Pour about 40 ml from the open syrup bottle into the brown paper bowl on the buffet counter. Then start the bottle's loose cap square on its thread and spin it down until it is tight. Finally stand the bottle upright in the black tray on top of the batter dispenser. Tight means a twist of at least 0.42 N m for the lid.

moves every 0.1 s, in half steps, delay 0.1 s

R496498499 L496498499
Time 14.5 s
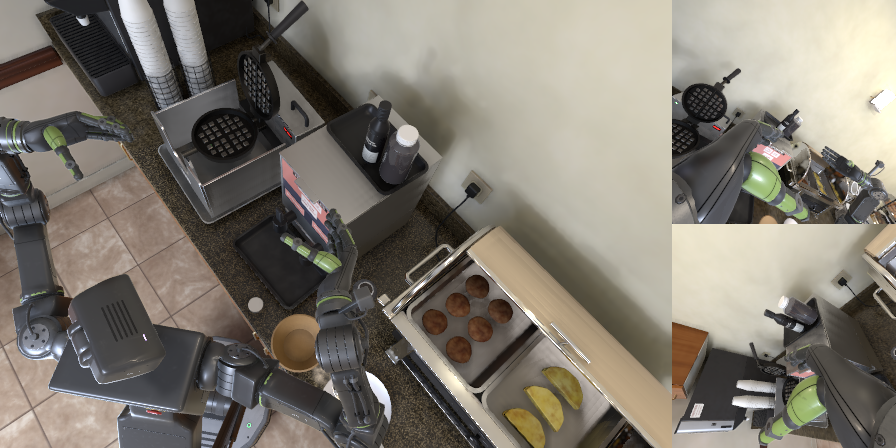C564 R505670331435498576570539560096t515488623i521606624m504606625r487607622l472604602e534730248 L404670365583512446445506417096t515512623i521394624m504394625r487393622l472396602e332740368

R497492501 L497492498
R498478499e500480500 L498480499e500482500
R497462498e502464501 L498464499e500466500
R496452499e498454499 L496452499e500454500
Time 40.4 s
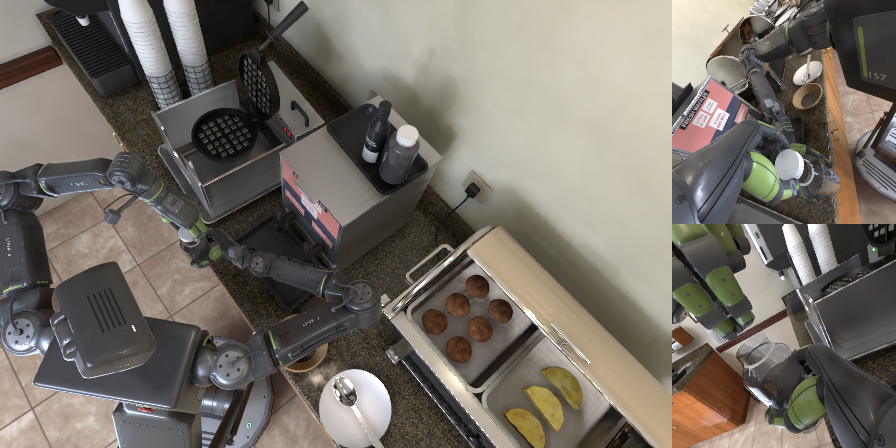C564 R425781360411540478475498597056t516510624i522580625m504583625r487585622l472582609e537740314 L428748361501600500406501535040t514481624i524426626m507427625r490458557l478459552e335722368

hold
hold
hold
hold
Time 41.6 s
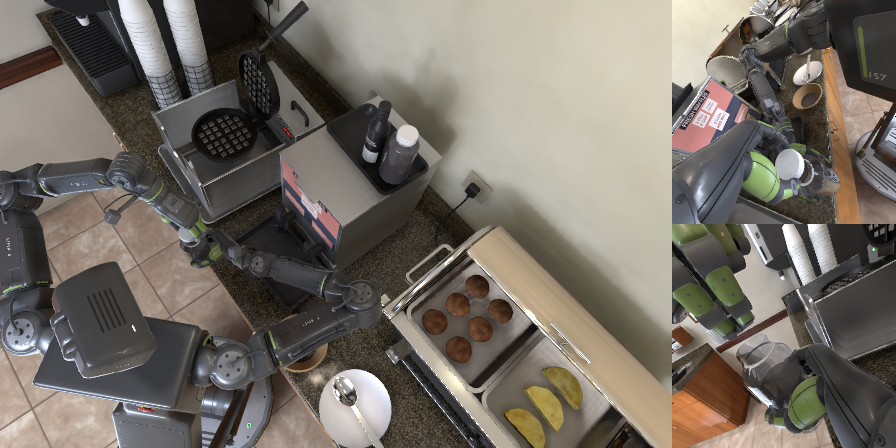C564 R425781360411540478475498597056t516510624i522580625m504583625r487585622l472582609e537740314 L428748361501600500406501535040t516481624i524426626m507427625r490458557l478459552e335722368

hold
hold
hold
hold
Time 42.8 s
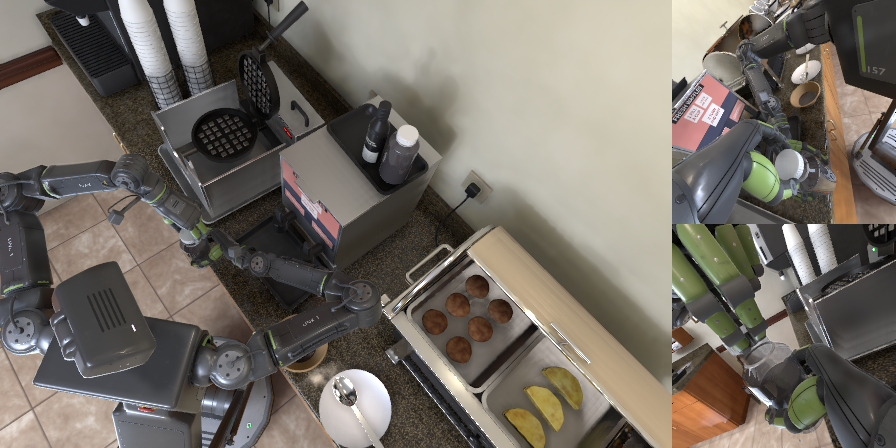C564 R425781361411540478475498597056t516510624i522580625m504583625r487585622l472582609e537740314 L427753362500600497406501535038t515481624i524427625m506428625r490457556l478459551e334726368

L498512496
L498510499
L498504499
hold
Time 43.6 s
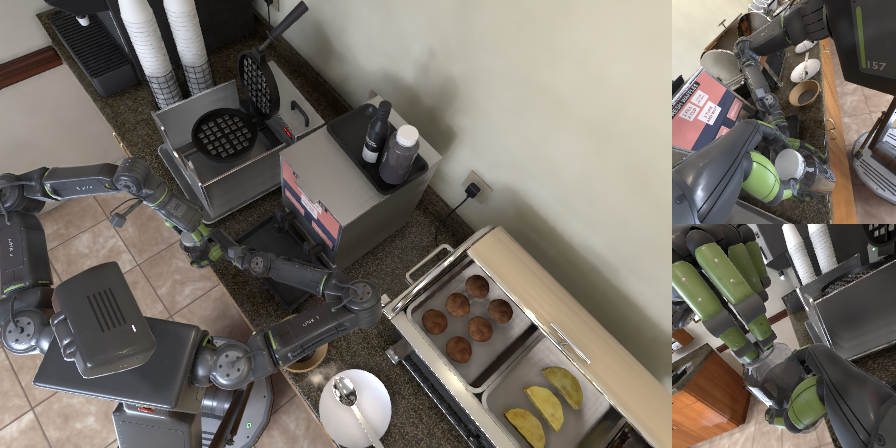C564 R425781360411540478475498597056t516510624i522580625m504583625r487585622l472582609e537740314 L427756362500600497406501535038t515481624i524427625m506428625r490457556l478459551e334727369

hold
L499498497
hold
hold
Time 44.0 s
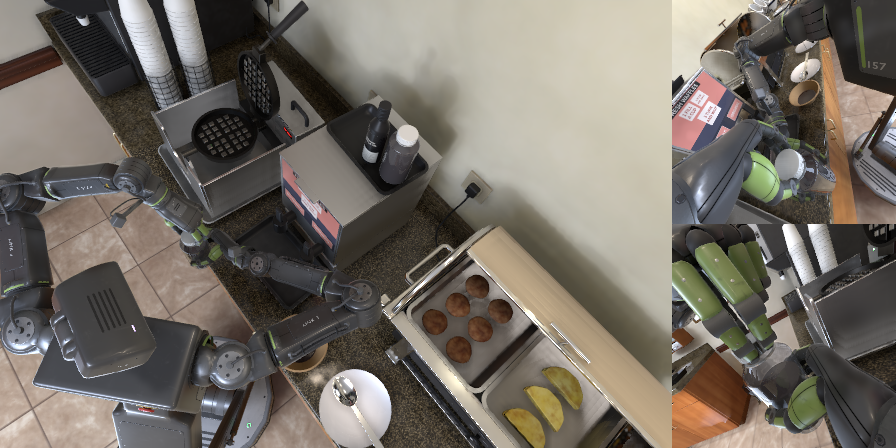C564 R425781360411540478475498597056t516510624i522580625m504583625r487585622l472582609e537740314 L427756362500600497406501535038t515481624i524427625m506428625r490457556l478459551e334727369

hold
L498498496501522498500
L498498496501550498500t502476495i498513498m500511497
L499498497500576500500t504463488i497520495m500517494r500500501
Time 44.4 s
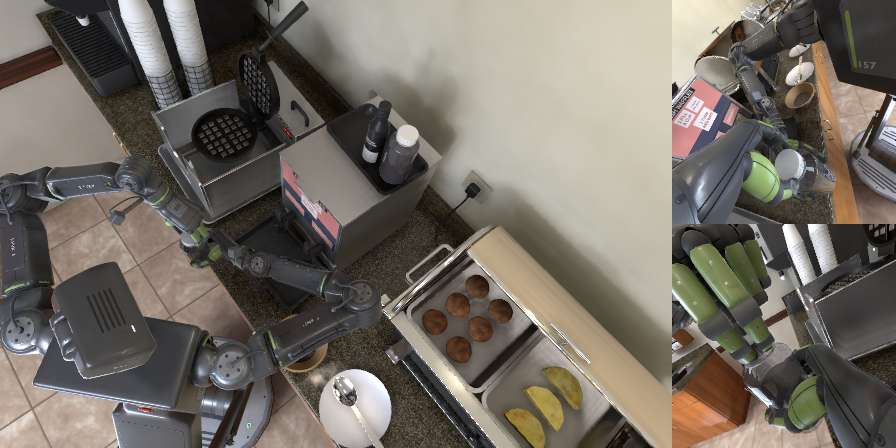C564 R425781360411540478475498597056t516510624i522580625m504583625r487585622l472582609e537740314 L427756361500600498411501546038t515481624i524427625m506428625r490457556l478459551e335728369

L499498497500594500500t505458485i497522494m500519493r499500500
L499498497502602501500t505458483i497523493m500520492
L499498497502604501500r500500499e596500507
L499500494502606501500e590464496
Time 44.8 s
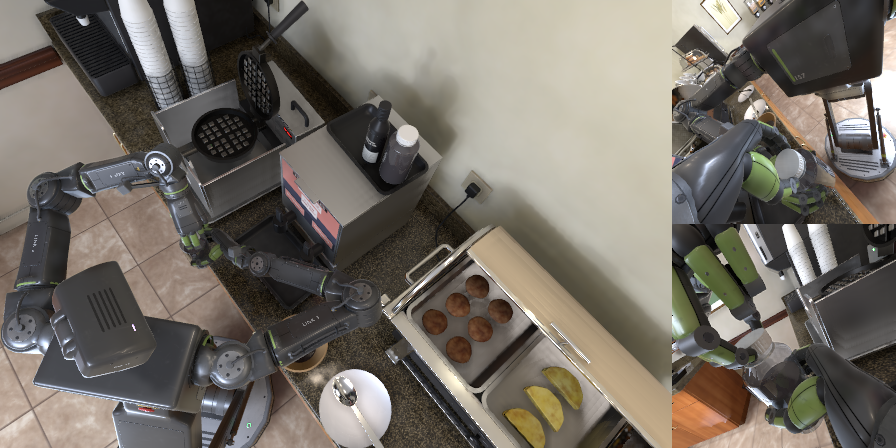C564 R425781360411540478475498597056t516510624i522580625m504583625r487585622l472582609e537740314 L427756362499600498463501593037t515479624i523427625m507428625r489457557l478459551e351732373

L496500495502606501500i498524493e577430482
L495498497503604499500e571420473
L495498497501600498500e564404459
L494498498500600500500t504464488i497521495m499518494e560386439
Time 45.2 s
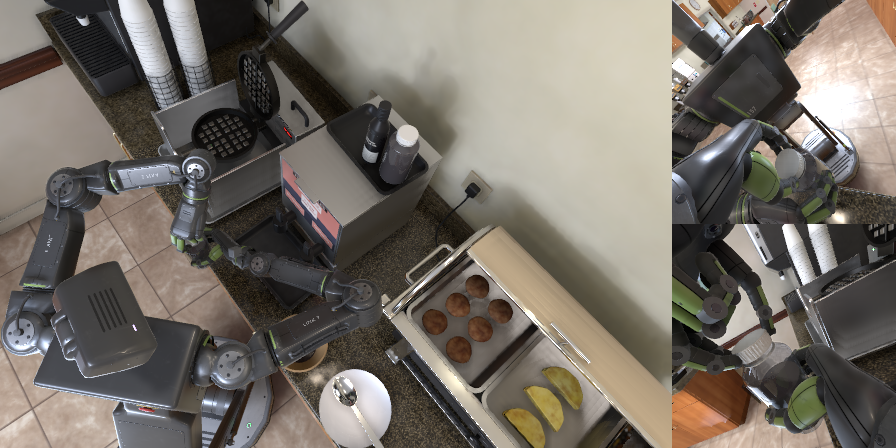C564 R425781360411540478475498597056t516510624i521580625m504583625r487585622l472582609e537740314 L428756361500600500540500592037t515479624i525427625m507428625r490457556l478459551e368720370

L496498499502600501500t505459483i496524493m498521492e556396432
L496498499503602499500e545426441
L494500501501604498500i497524493e524456461
L494500501500606500500
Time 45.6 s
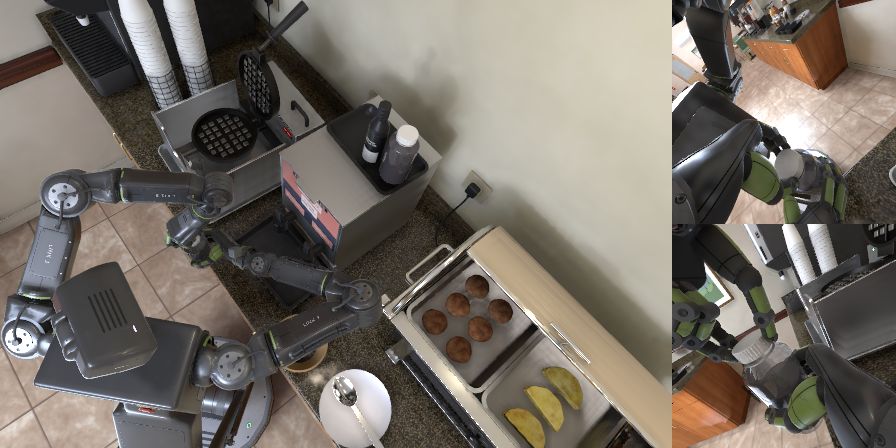C564 R425781360411540478475498597056t517511624i521581625m504583625r487585622l472582609e537739315 L427756361501600501593499538037t515479624i523427626m505428625r490457556l478459551e379699357

L496498499500604500500
L496498499501604498500e476490500
L498498499501606498500e465480495
L498498499500604500500e456458475
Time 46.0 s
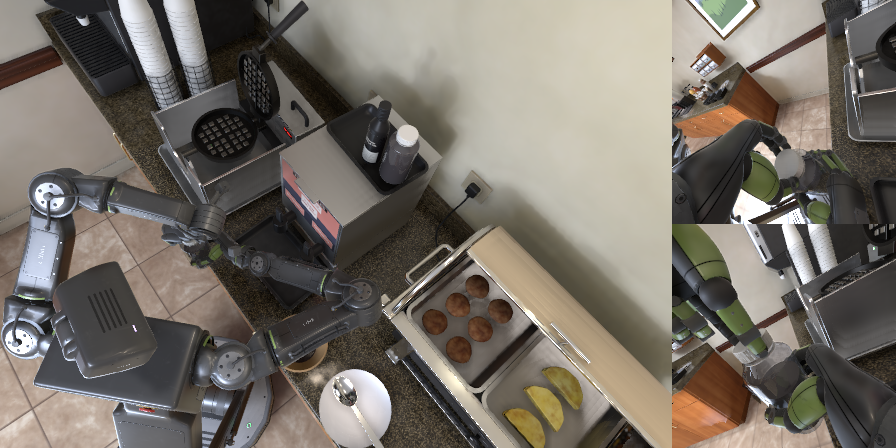C564 R425781361411540477475499597056t517511624i521581625m504584625r487585622l472582609e537739315 L427757361502600501591498459036t515479624i524427626m505429625r490457556l478459551e377695355

L497498498502604501500e442462478
L497498498503604499500
L497498498500604500500e415516522
R497496501 L497500501500604500500t503458484
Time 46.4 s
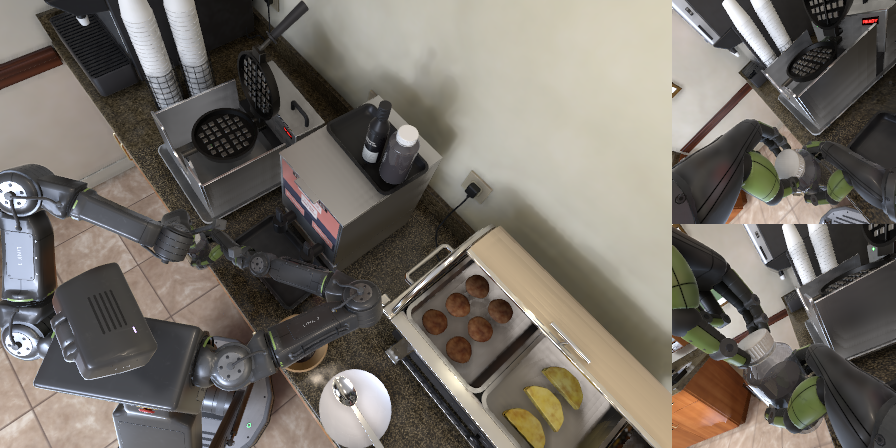C564 R425781360411540478475499597056t517511624i521581625m504584625r487585622l472582609e537740315 L427757361503600500535499406036t516480624i524427626m505429625r490457556l478459551e364689353

L497500501500604500500
L498498499500600500500
L499498497501594498500
L501498496501582498500
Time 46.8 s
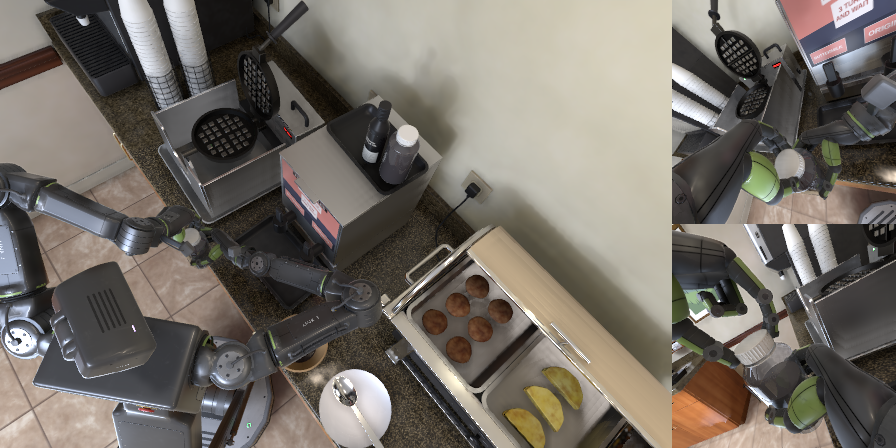C564 R425781360411540478475498597056t517511624i521580625m504584625r487585622l472582609e537740314 L427757362502600498459499409036t516479624i524427626m505429625r490457556l478459551e344699359

L498498496500570500500
L499498497501556498500t494459483m502518492
L501498496501544498500t489459483i499525492m502516493
L500498493500528500500t485460483i499526492
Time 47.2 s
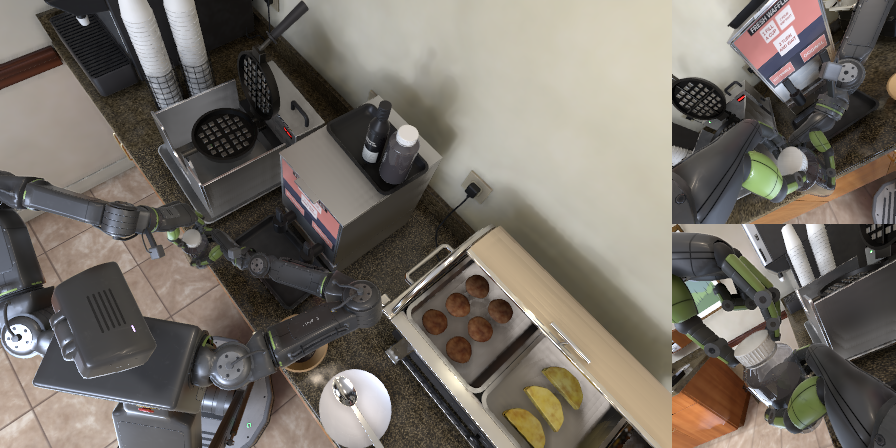C564 R425781360411540479476497597056t517510624i522580625m504583625r487585622l472581609e537740314 L427757362502600498422501437034t530478624i522426626m504432624r490457556l478459551e332710362

L500498493498514499500t481460484
Lt479461483
hold
Rt500548486r501494500
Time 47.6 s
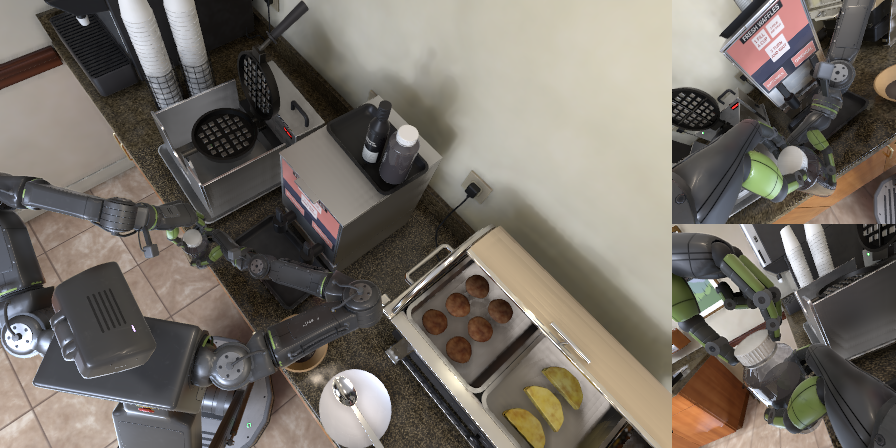C564 R425781360411540481478497597056t517510624i522579625m504583625r487584622l472581609e537739314 L427757362503600498418501443033t530477623i522426626m504432624r490457556l478459551e330713362

hold
hold
hold
hold
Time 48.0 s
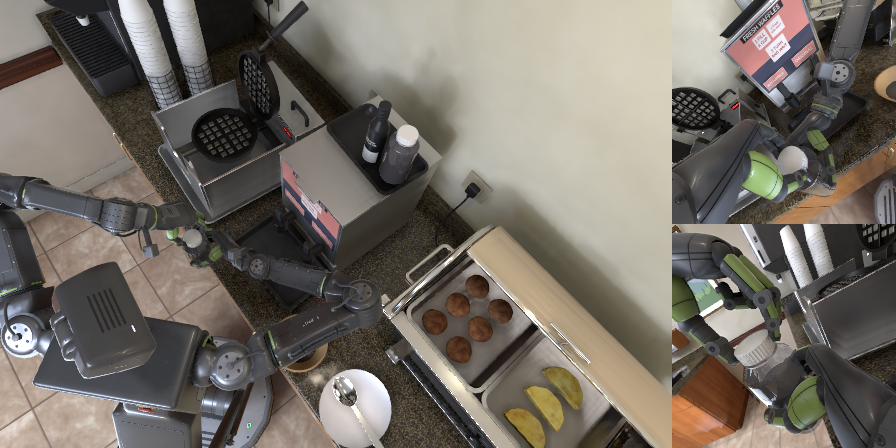C564 R425781360411540481478497597056t517510624i522579625m504583625r487584622l472581609e537739314 L427757362503600498418501442033t530477623i522426626m504432624r490457556l478459551e330713362

hold
hold
hold
R494498498t499530495i499485498m500491499r501496500
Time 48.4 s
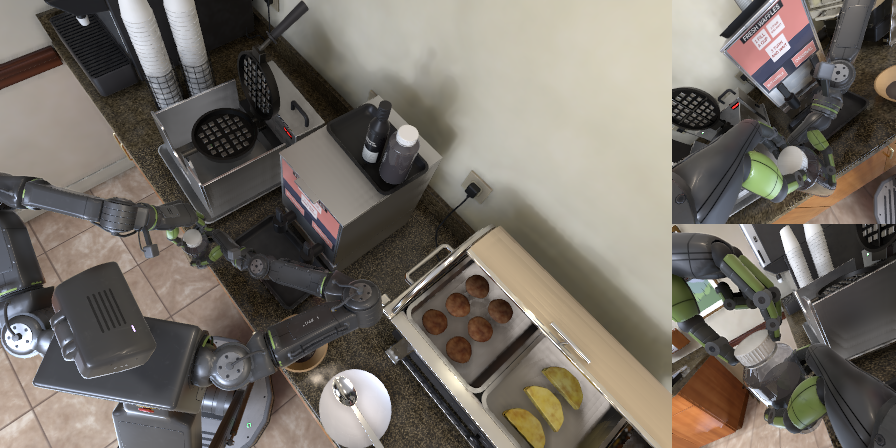C564 R425781360411540481478497597056t517510624i522579625m504583625r487584622l472581609e537739314 L427757362503600498418501442033t530477623i522426626m504432624r490457556l478459551e330713362

Rt500505500i500497500m500498500r500499500l501500500
Rt500498500i500502500m500502500r500502500l500502500
Rt500496500i501504500m500505500r500504500l500503500 Lt483460483i500526492
Rt498491499i500509500m500509500r500509500l500506500 Lt492460484i499524493m501521492
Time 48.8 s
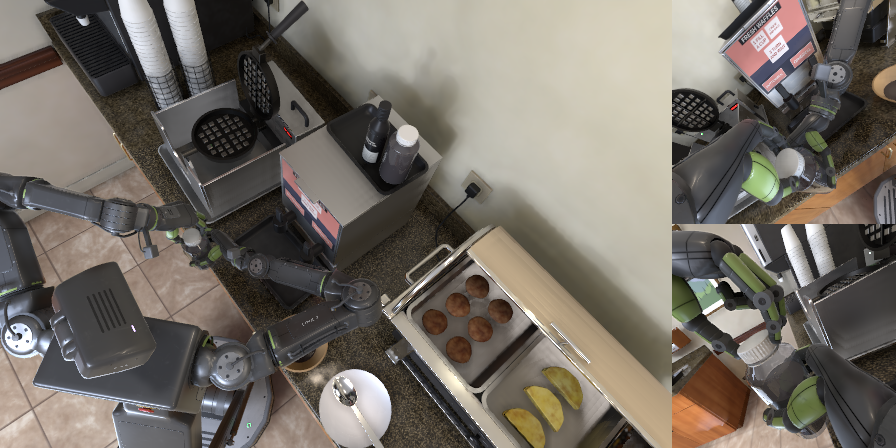C564 R425781360411540480477497597060t518507624i521581625m504583625r487585622l472583609e537739315 L427757362503600498417501444036t511478624i524427626m506427625r490457556l478459551e330713363

Rt497482498i500520499m500519500r500519500l500517495 Lt500462486i498520494m500523491
Rt497482498i499521498m500516500r500513500l500516495 Lt509464488i497517495
Rt498491500i499513499m500509500 Lt518465490i496514496
Rt500500501i500501500 Lt522465490
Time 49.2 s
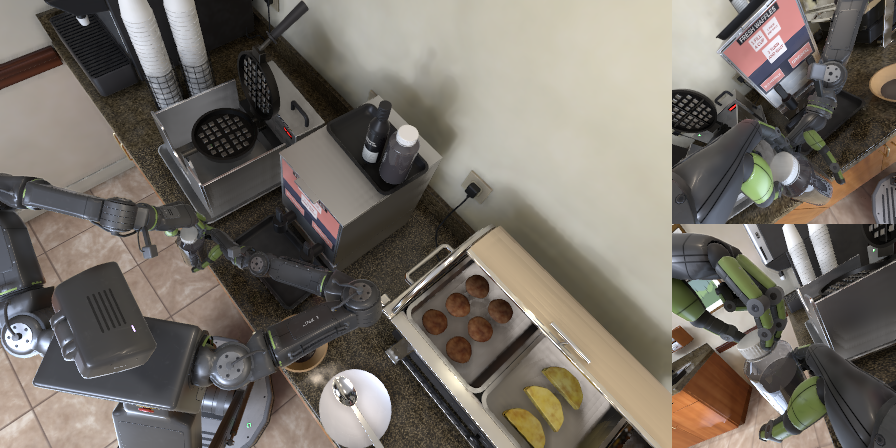C564 R425781360411540478475498597096t515489623i521604624m504602625r487602622l472600605e537739315 L427757362503600497417501445029t492475620i526434625m509427625r490457556l478459551e330713363

Rt500504501 Lt524464489i496514495m496523490
R499498497t500503501i500497501 Lt523462488
hold
Lt517460485i496519494m499523491
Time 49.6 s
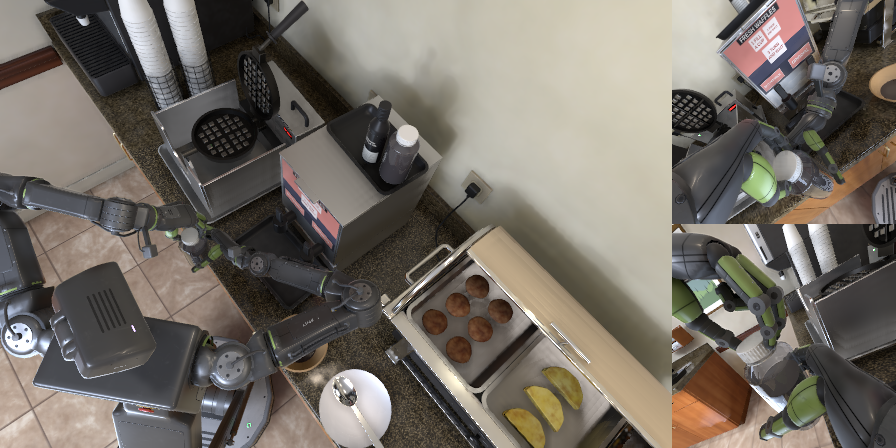C564 R425781360411540478475498597095t515492624i521602625m504602625r487602622l472600605e537740314 L427757362503600497417501445035t506479623i525430625m506427625r490457556l478459551e330714363

hold
R498494499 L499492497
R501486498 L501482498i496521493m499520492
R504474498 L503468499
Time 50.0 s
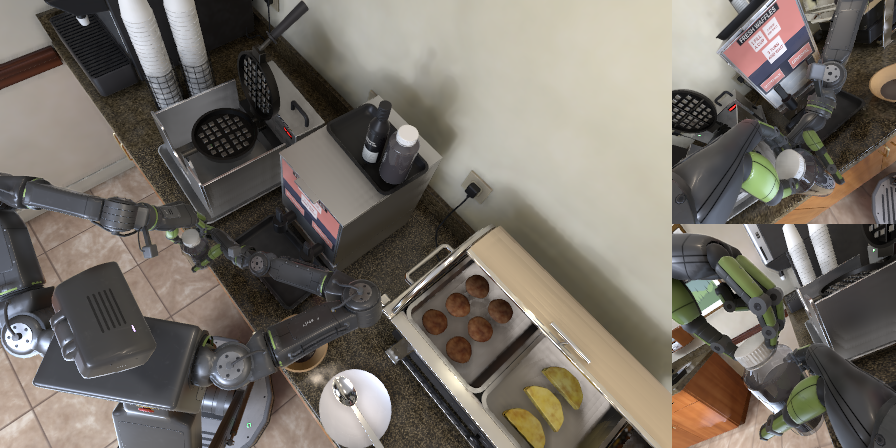C564 R425780360411540478475498597095t515492624i521601625m504602625r487602622l472600605e537739314 L427757362502600497417501445036t514480624i525429626m507429625r490457556l478459551e330713363

R507456500 L507454500
R519438503 L512438501
R543424508506498499500e525494442 L516420501
R570414507518496495500e530516419 L518410502
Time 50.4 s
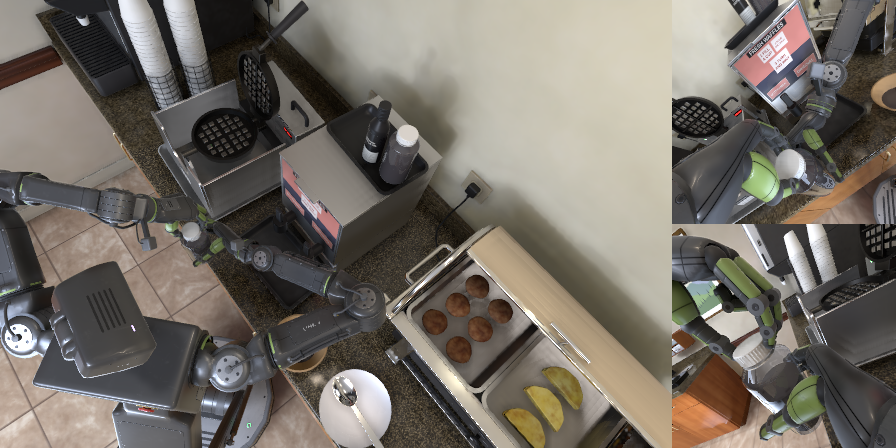C564 R429770361411540478475498597094t515492624i521601625m504602625r487602622l472600605e539733310 L430746363503600497417501445037t515480624i524428625m507429625r490457556l478459551e332710362

R599406500542494488500 L519404503
R607396485565488479500 L522402503
R595394470580484472500 L522402503
R569398462587482467500 L518404505e540458481
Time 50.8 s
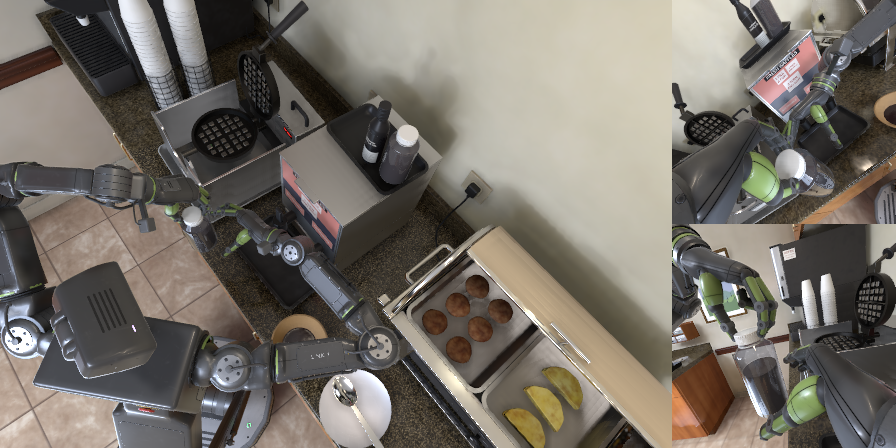C564 R451749361418557491467466588094t515492624i521601625m504602625r487602622l472600605e545738289 L435726364502600497416500445037t515480624i524428625m507429625r490457556l478459551e339701359

R546404461590482467500 L514408505t507457483i497522493
R527410463590482464500 L511414505500498500500
R514424466588482463500 L512428503
R500440468586482462500 L511442502
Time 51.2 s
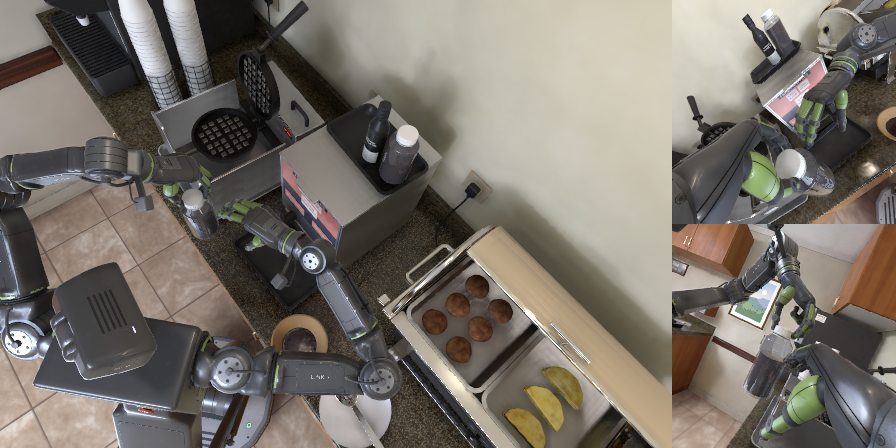C564 R462730354436572527443432545094t515492624i521601625m504602625r487602622l472600605e546740275 L439707365502600497417500445037t516480624i525428625m507429625r490457556l478459551e347693355

R484460470584482458500 L506458502
R469476474584482455500 L501474498
R455488484585482453500 L497486498
R443496498582482454500
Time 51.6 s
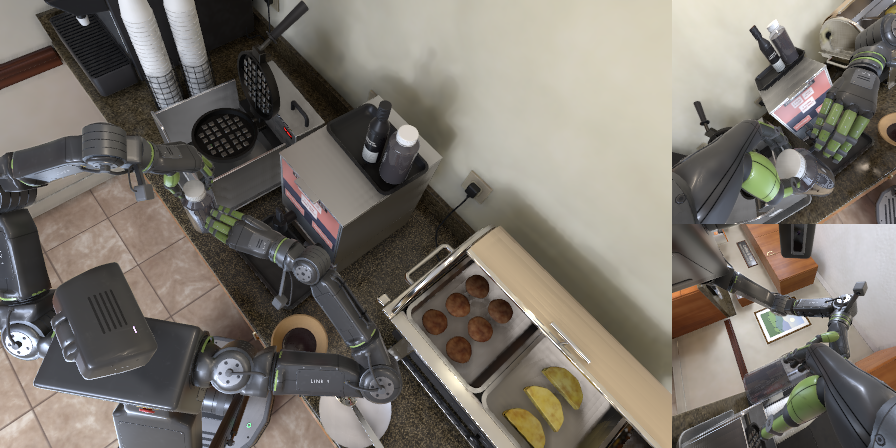C564 R459722350452560563418443492094t515492624i521601625m504602625r487602622l472600605e546739274 L441700365502600497417500445036t517480624i525428625m507430625r490457556l478459551e352690353

R434500516581482451500e497468551 L497496498
R433502532572484454500e494460566
R443500546552488465500e488460574
R456500550531494480500e484466566
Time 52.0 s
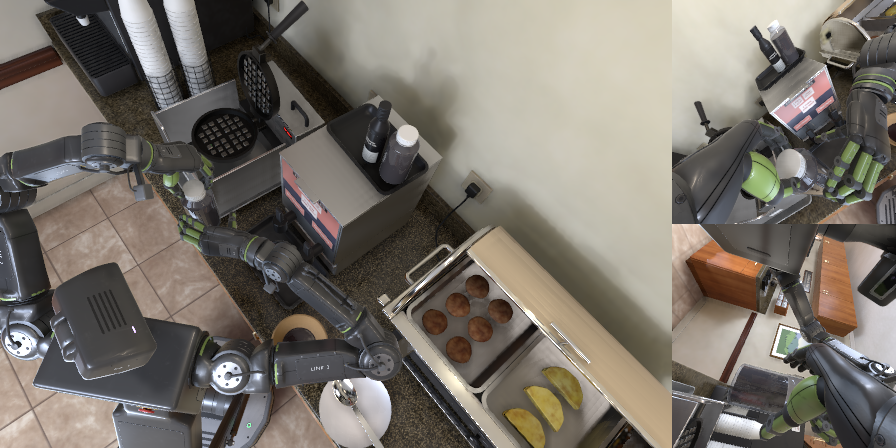C564 R446721356459533585409489460094t515492624i521601625m504602625r487602622l472600605e545733285 L440700366502600497417500445036t517480624i525428625m507430625r490457556l478459551e353690353

R467498545517498490500e490478551
R479498531508498496500e489488538
R489496512
R496498499503500499500
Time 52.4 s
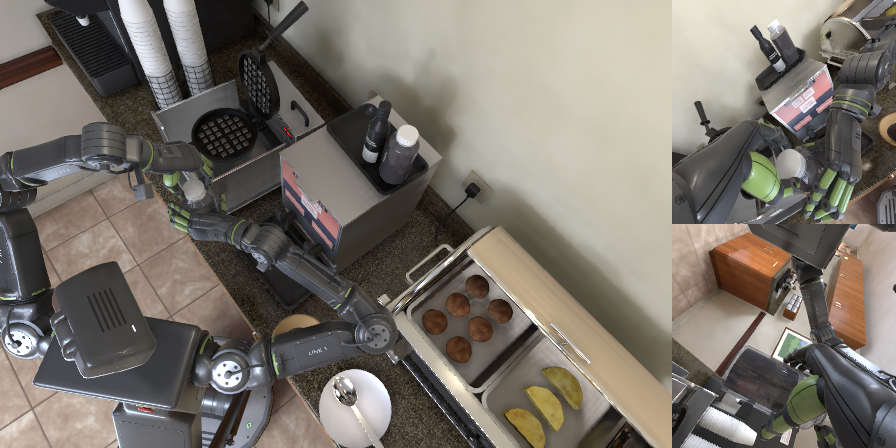C564 R440721366459526587410500457094t515492624i521601625m504602625r487602622l472600605e542727297 L440700366502600497417500445036t517480624i525428625m507430625r490457556l478459551e353689353

hold
R497498498500500500500
R497498498
hold
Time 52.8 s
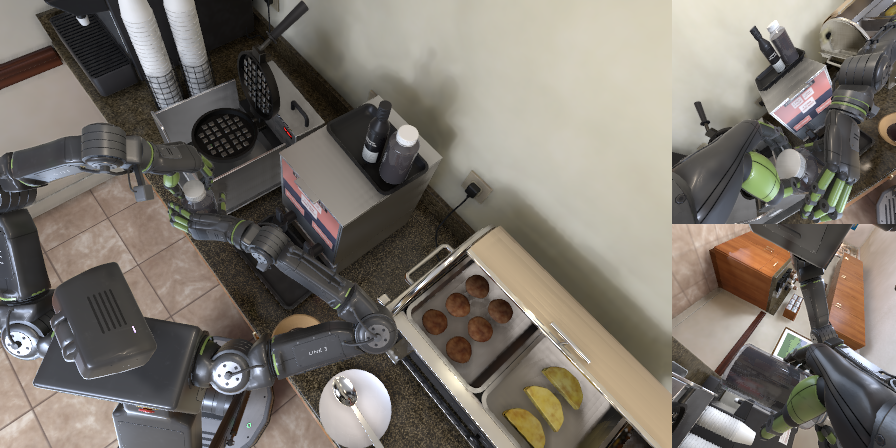C564 R440721366459526587410500457094t515492624i521601625m504602625r487602622l472600605e542727298 L441700365502600497417500445036t517480624i525428625m507430625r490457556l478459551e353689353

Lt504457483m499518493
hold
R497498498t500504500i500495500m500495500r500495500l500495502
R494498498
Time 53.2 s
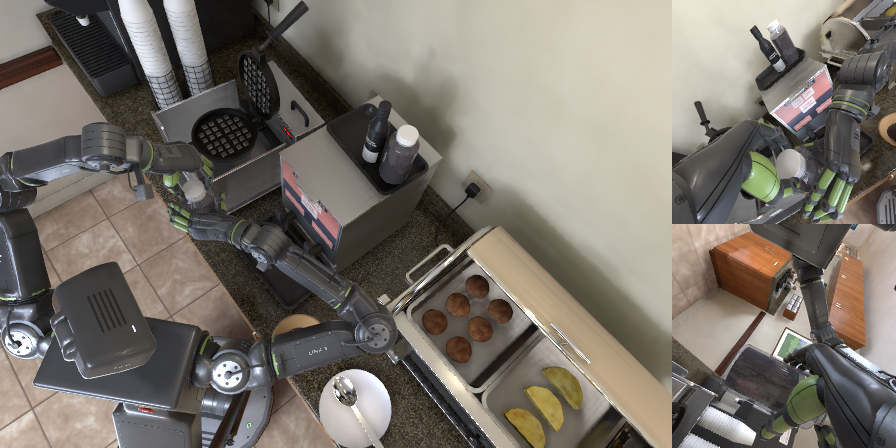C564 R440721366459526587410500457094t515492624i521601625m504602625r487602622l472599605e542727298 L440700366502600497417500445036t516480624i525428625m507429625r490457556l478459551e353690353

R493498500t500504500i500496500m500495500r500495500l500495502
Rt500504500i500496500m500495500r500495500l500494502
Rt500504500i500496500m500495500r500495500l500494501
Rt500504500i500496500m500495500r500495500l500499500
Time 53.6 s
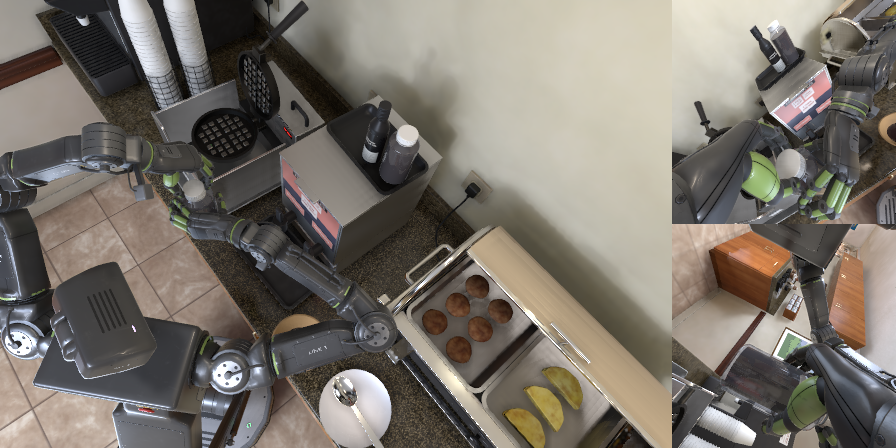C564 R440721366459526587410500457081t515498625i521594626m504594625r487594622l473588609e542727298 L440700366502600497417500445036t516480624i525428625m507429625r490457556l478459551e353690353

Rt500504500i500496500m500495500r500495500l499504499
Rt500504500i500496500m500495500r500495500
Rt500498500i500496500m500495500r500495500
Rt500497500i500496500m500495500r500495500
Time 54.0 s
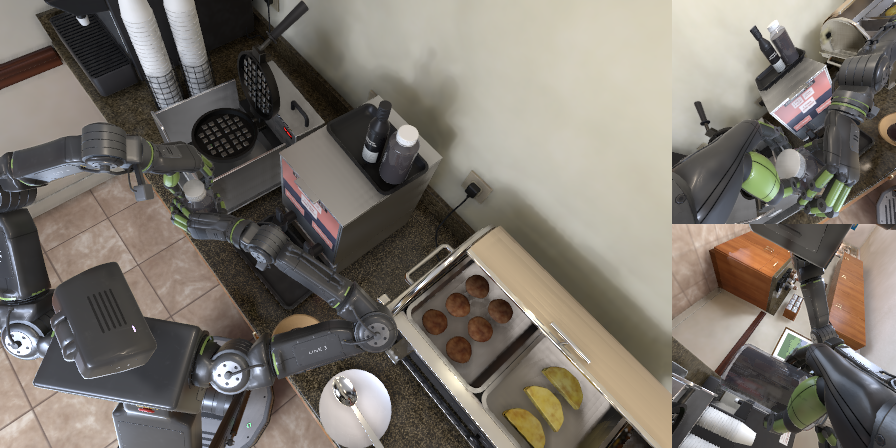C564 R440721366459526587410500457071t515503625i521589626m504588625r487588622l472590609e542727298 L440700365502600497417500445036t516480624i525428625m507429625r490457556l478459551e353690353

Ri500496500m500495500r500495500 L497494498
Ri500496500m500495500r500495500
Rt500499500i500496500m500495500r500495500
Ri500495500m500495500r500495500
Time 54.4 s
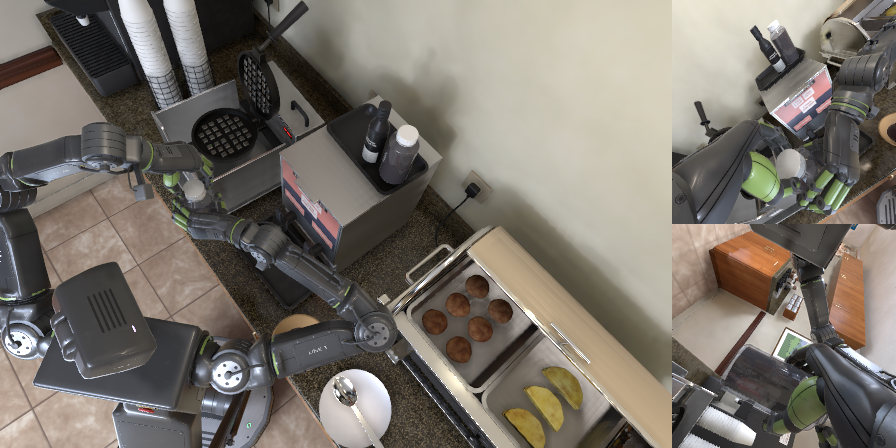C564 R440721366459526587410500457069t515500625i521584626m504582625r487582622l472591609e542727298 L440700366502600497417500445036t516480624i525428625m507429625r490457556l478459551e353690353

Ri500495500m499500500r500495500
Ri500495500m500501500r501500500
Ri501500500m500499500r500499500
Rt501516501i500493499m500495499r500498500l500499500
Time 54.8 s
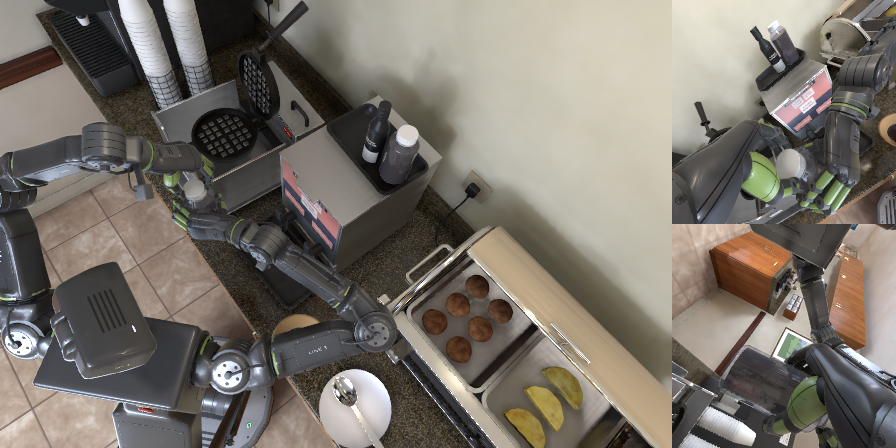C564 R440721366459526587410500457067t515499625i521580626m504581625r488579622l472591609e542727298 L441700366503600497417501445036t516480624i525428625m507429625r490457556l478459551e353690353

Rt501534498i500484497m500490498r500496499
Rt502544494i499477495m500488497r500494499l500498501
Rt502540494i499477495m500488497r500493499l500497501
Rt502540492i499474494m501484496
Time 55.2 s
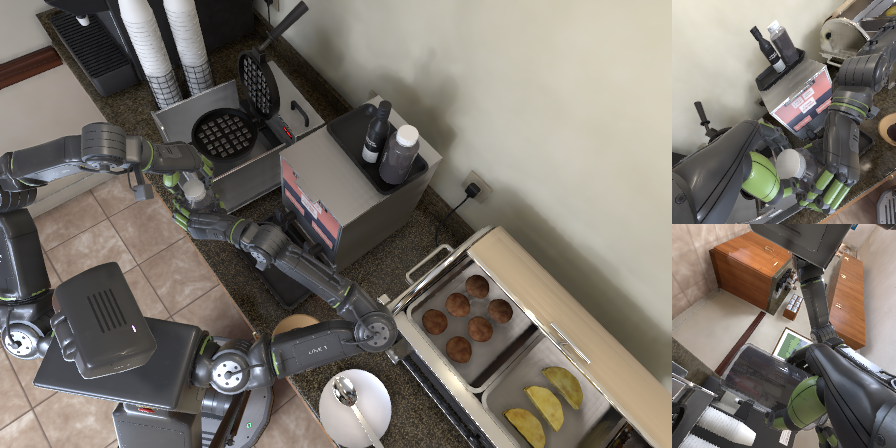C564 R440721366459526587410500457057t516507625i521579625m504579625r487579622l472589609e542727298 L440700366503600497417500445036t516480624i525428625m507429625r490457556l478459551e353690353

Rr501492499l500499500
R496498495t501539492
Rl500499500
hold
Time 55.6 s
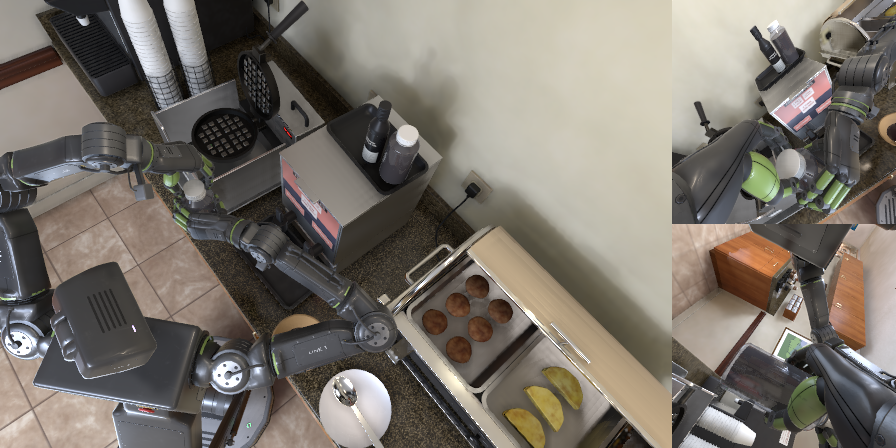C564 R440721366459526587410500457056t516507625i521578625m504578625r488578622l472587610e542727298 L441700366502600497417500445036t516480624i525428625m507429625r490457556l478459551e353690353

hold
hold
hold
hold
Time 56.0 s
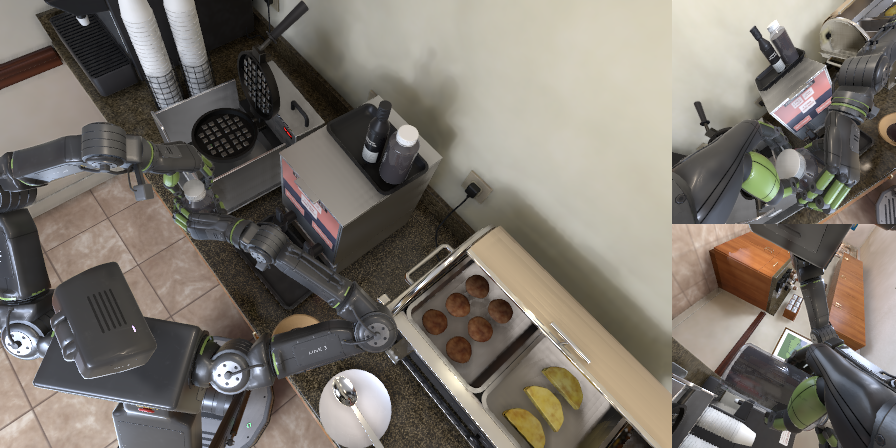C564 R440721366459526587410500457056t516506625i521578625m504577625r488577622l472586610e542727298 L441700366502600497417500445036t516480624i525428625m507429625r490457556l478459551e353690353

hold
hold
L497498498t503475494i497513497m499511497
Lt500498500i500501500m500501500
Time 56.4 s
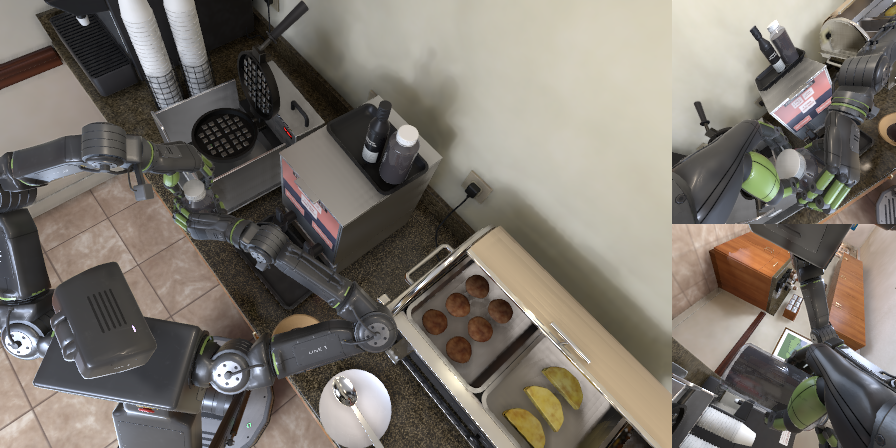C564 R440721366459526587410500457056t516506625i521578625m504577625r488577622l472586610e542727298 L441700366502600497417500445037t516480624i525428625m507429625r490457556l478459551e353690353

Lt500502500i500498500m500498500
Rt499540493m500486497 Lt500503500i500496500m500496500
Lt500508499i500492499m500491499r500501502l500500501
Lt500516499i499483499m500483499
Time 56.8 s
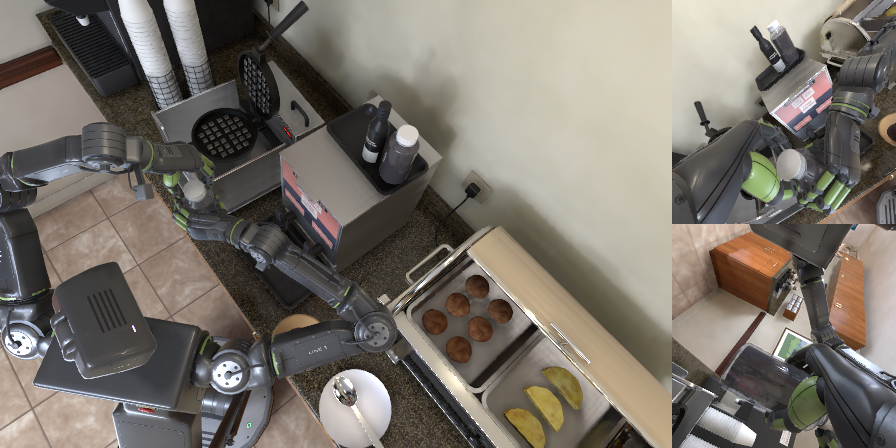C564 R440721366459526587410500457056t516506625i521578625m504577625r488577622l472586610e542727298 L441700366503600497417500445044t516484625i526425626m507426625r490457556l478459551e353690353

Lt500511500i499489500m500488500r500502506l501502505
Lt500505500m499494500r500501504l501501503
Lt500499500i499501500l501502504
Li499501500r500500502l501501503
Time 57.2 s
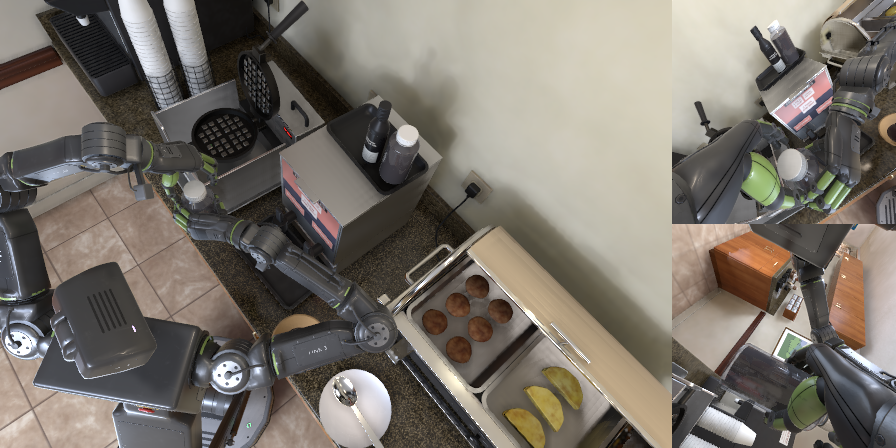C564 R440721366459526587410500457056t516506625i521578625m504577625r488577622l472586610e542727298 L441700366502600497417500445069t515496624i525412625m507412625r490459561l478460555e353690353

hold
Lr500500502l500500502
Lr500500502
Rt498540492 Lr500500502l500500501
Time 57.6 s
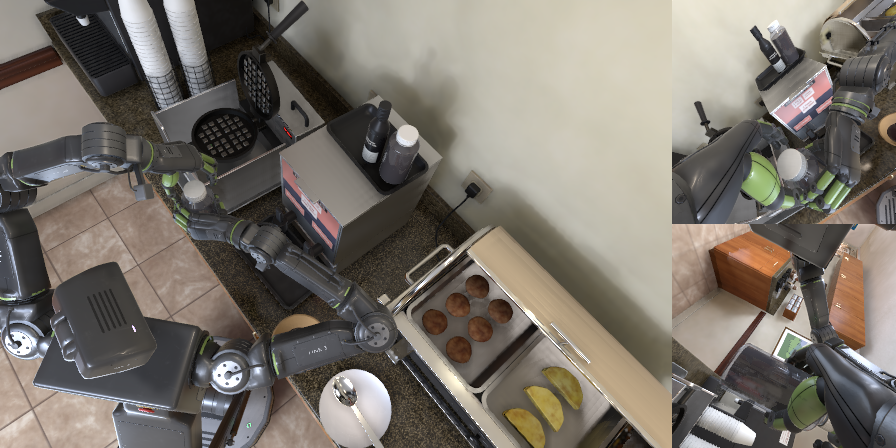C564 R440721366459526587410500457056t516506625i521578625m504577625r488577622l472586610e542727298 L441700366502600497417500445067t515495624i524413625m506412625r490459564l479461558e353690353

L495490497l500500501
L495470497r500501501
L483456496t500499500
L455458491r500500501
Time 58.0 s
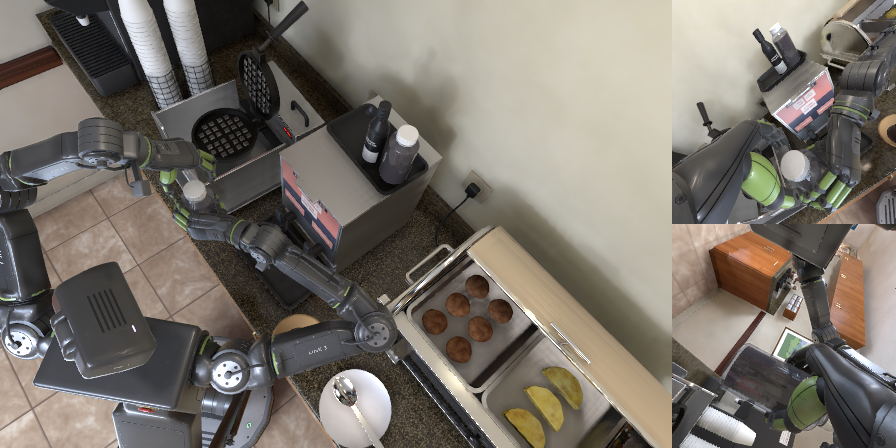C564 R440721366459526587410500457056t516506625i521578625m504577625r488577622l472586610e542727298 L440696366503600497417500445067t515495624i524413625m506412625r490460566l478461559e354689352

R504490501500504500500 L427468490
R518480512500514500500t497540492 L410482490e433502491
R535466526500528500500 L403492490
R555452537498540499500 L404496488
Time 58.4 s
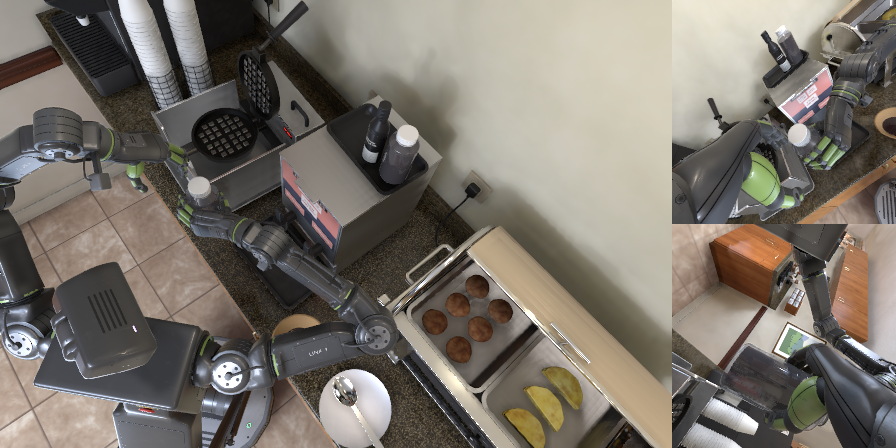C564 R443719368465526590407500464056t516506624i521578625m504577625r488577622l472586610e542726297 L424690364503600497417501445066t515494624i524413625m506412625r490460566l478461559e344688350

R566446542500548500500 L407496488
R567444543500550500500 L408496486
R564446541500550500500 L417498487
R560446540500550500500 L432496490
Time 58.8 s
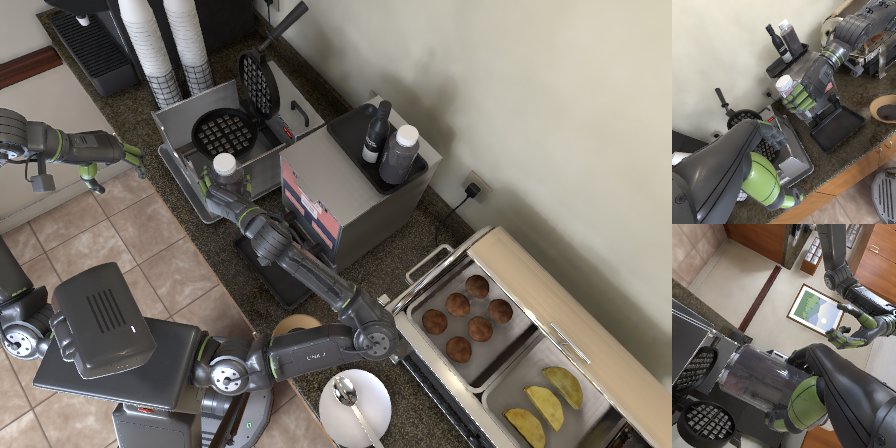C564 R459708379499526597400500499056t515506624i521578625m504577625r488577622l472586610e541721294 L404690362503600497417501445066t515494624i524413625m506412625r490460566l478461559e328692348

R558448539501550498500e481456511 L456496494
R556450538501550498500e477452513 L479498495
R556452538500550500500
R556456538500550500500
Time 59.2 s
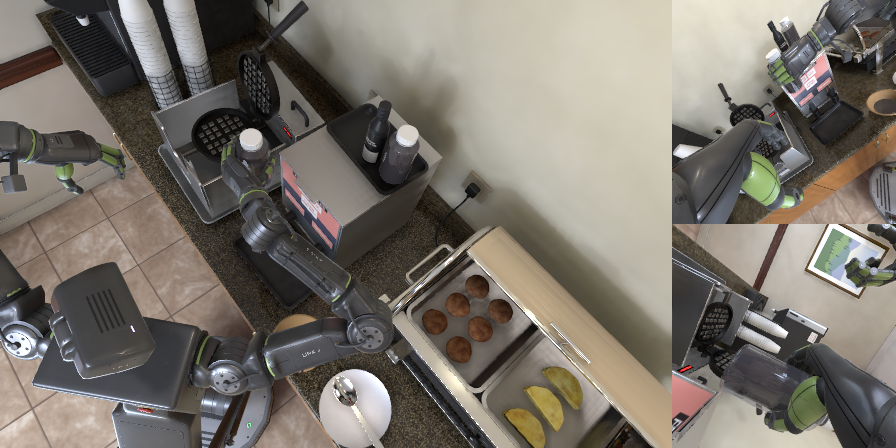C564 R474697388535526590407500536056t515506624i521578625m504577625r488577622l472586610e537712296 L396690361503600497417501445066t515494624i524413625m506412625r490460566l478461559e322695346

R556458538501550498500
R555462537501550498500
R555464540500550500500
R555470540498550499500e458458534
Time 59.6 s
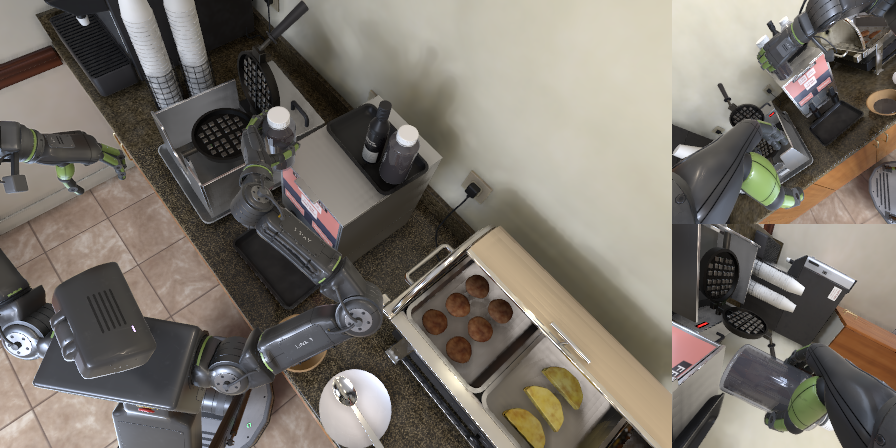C564 R489689396566526571427499568056t515506624i521578625m504577625r488577622l472586610e531703302 L397690361502600497417500445066t515494624i524413625m506412625r490460566l478461559e322695346

R557474541498550499500e454460536
R559480542499548497500e453468541
R562486544499548497500e453476545
R566492545500550500500e448482552
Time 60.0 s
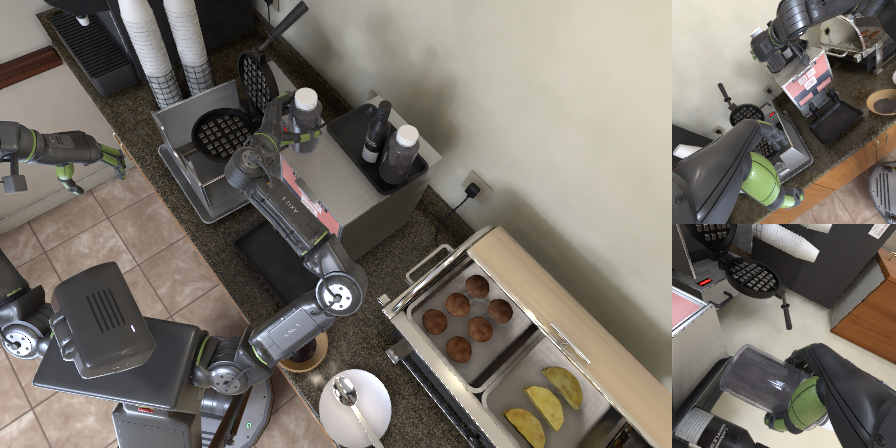C564 R503685405587526541457500590056t515506624i521578625m504577625r488577622l472586610e521695310 L396690361502600497417500445066t515494624i524413625m506412625r490460566l478461559e322695346

R568498546500550500500e446490558
R570504547498548499500i500476495r500493499e443498563
R571512548498546499500e440508568
R568522546499542497500e441520569
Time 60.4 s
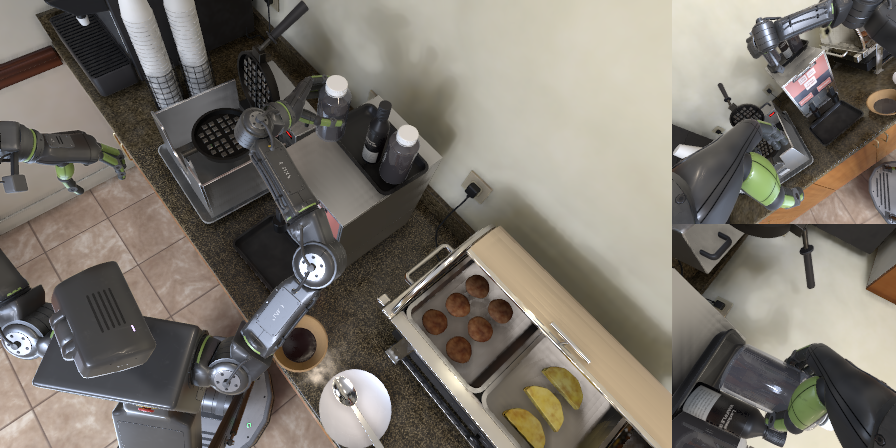C564 R520685414596527507493500600056t515506624i521578625m504577625r488577622l472586610e510692321 L397690361502600497417500445066t515494624i524413625m506412625r490460566l478461559e322695346

R560524540499536497500e445526567 Le499496494
R546520531498528499500e449528557
R531514519498518499500e459524542
R513506506
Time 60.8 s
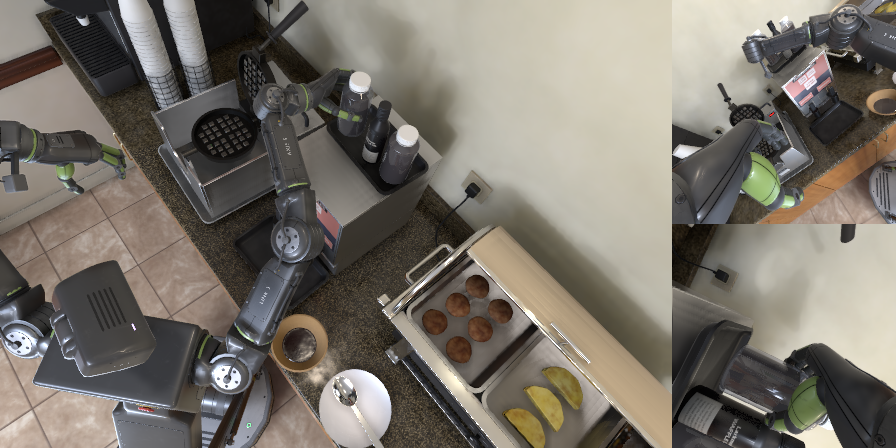C564 R532690422595526482519500598056t515506624i522578625m504577625r488577622l472586610e498697335 L397690361502600497417500445066t515494624i524413625m506412625r490460566l478461559e321694345

hold
R496496495500500500500
hold
hold
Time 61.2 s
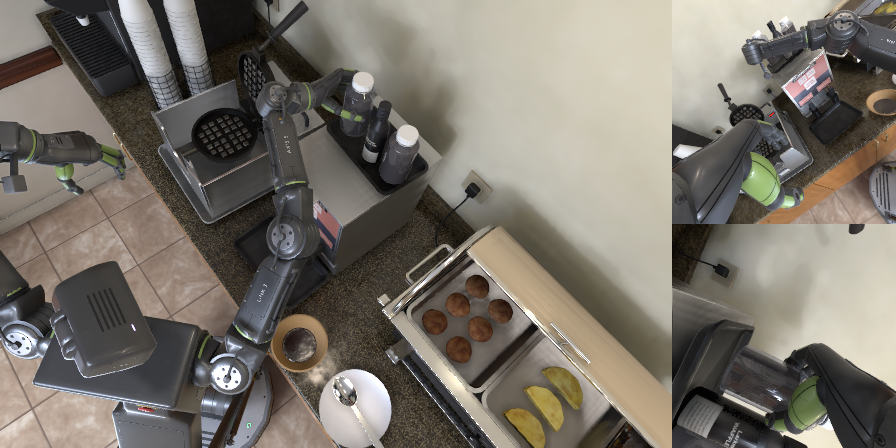C564 R533691422595526480521500598056t515506624i522578625m504577625r488577622l472586610e496698337 L396690360503600497417501445066t515494624i524413625m506412625r490460566l478461559e321694345

hold
hold
hold
Rt500541493
